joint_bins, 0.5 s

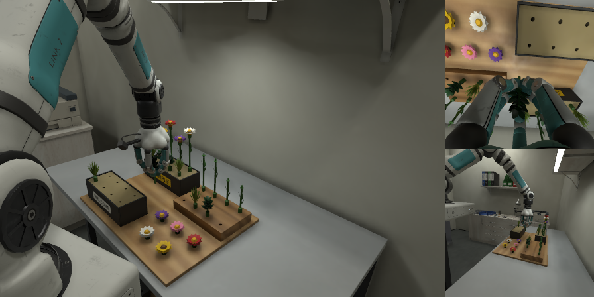R joints -23 40 95 -1 45 0, 585 227 147, 0 -1 -100, 92 40 0, 5, tips 0 -11 146, 9 -2 146, 6 8 146, -6 9 146, -11 -3 146. Torso joints 748. Camera -31 -311 589, 82 40 -41, 46 -89 4

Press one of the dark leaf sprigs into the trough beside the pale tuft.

88 126 122 128 136 224 23 128 128 128 128 128 128 128 128 128 128 128 128 128 128 128 128
